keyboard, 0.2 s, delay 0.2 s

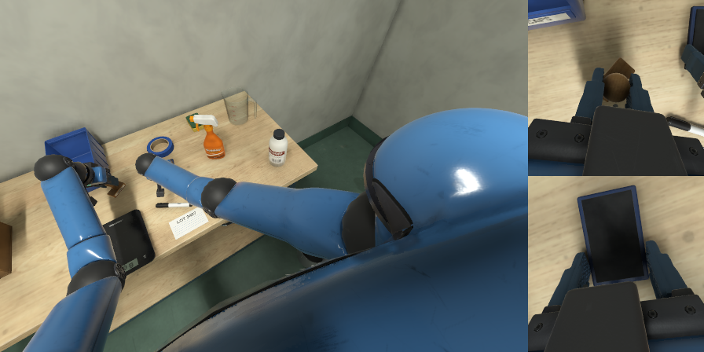R -406 734 512, -19 87 46, 92 0 39, 69. L -553 646 410, -9 91 40, 98 0 22, 29. Camera 755, 0 83 56, 100 0 0

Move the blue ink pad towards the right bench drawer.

R> r23 x10 L> x29
